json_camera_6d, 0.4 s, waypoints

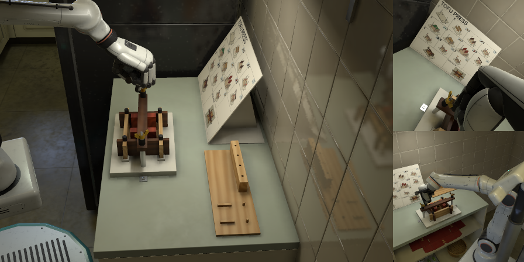R -189 -138 1434, -3 78 63, 100 -2 8, 0, tips 29 62 114, 25 65 176, 9 62 106, -14 57 94, -32 55 85. Base. Camera 950, 3 -78 -62
{"arm": {"position": [-0.189, -0.138, 1.434], "rotation": [-0.074, -0.626, 0.776, 0.997, -0.022, 0.077], "gripper": 0.000, "thumb": [0.029, 0.062, 0.114], "index": [0.025, 0.065, 0.176], "middle": [0.009, 0.062, 0.106], "ring": [-0.014, 0.057, 0.094], "little": [-0.032, 0.055, 0.085]}, "base": [0.000, 0.000, 0.000]}

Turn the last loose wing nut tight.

{"arm": {"position": [-0.198, -0.157, 1.458], "rotation": [-0.075, -0.623, 0.778, 0.997, -0.020, 0.080], "gripper": 0.000, "thumb": [0.029, 0.063, 0.113], "index": [0.024, 0.069, 0.176], "middle": [0.009, 0.062, 0.106], "ring": [-0.014, 0.057, 0.094], "little": [-0.032, 0.055, 0.084]}, "base": [0.000, 0.000, 0.000]}
